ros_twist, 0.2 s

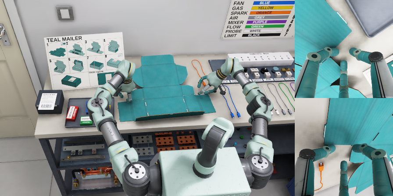R 680 -208 849, 13 47 -88, 15 86 48, 45, tips 0 -30 146, 26 15 146, -27 16 147. L 668 227 837, 15 1 -99, 18 98 4, 28, tips 0 23 147, 18 -10 146, -19 -11 146. Base. Camera -413 264 1977, 68 -10 -73, -10 -99 4

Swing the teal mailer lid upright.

right_twist: {linear: {x: -0.089, y: -0.006, z: -0.003}, angular: {x: 0.03, y: 0.02, z: -0.04}}
right_gripper: {position: 0.045}
right_thumb: {thumb_x: 0.000, thumb_y: 0.000, thumb_z: 0.000}
right_index: {index_x: 0.000, index_y: 0.000, index_z: 0.000}
right_middle: {middle_x: 0.000, middle_y: 0.000, middle_z: 0.000}
left_twist: {linear: {x: -0.066, y: -0.004, z: 0.001}, angular: {x: -0.02, y: -0.03, z: -0.09}}
left_gripper: {position: 0.030}
left_thumb: {thumb_x: 0.000, thumb_y: 0.000, thumb_z: 0.000}
left_index: {index_x: 0.000, index_y: 0.000, index_z: 0.000}
left_middle: {middle_x: 0.000, middle_y: 0.000, middle_z: 0.000}
cmd_vel: {linear: {x: 0.000, y: 0.000}, angular: {z: 0.00}}
